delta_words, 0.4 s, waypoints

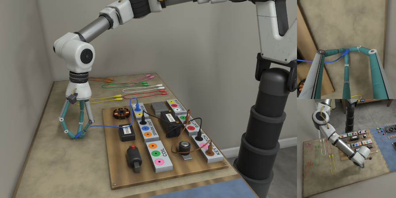R -251 470 665, -12 99 -8, -88 -7 47, 14, tips 0 -11 200, 16 9 199, -10 6 199. Base. Camera 474, 0 44 90, 100 0 0

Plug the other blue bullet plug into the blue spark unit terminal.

R right 4 up 24 away 2 close 14t500504499i498499499m505495498
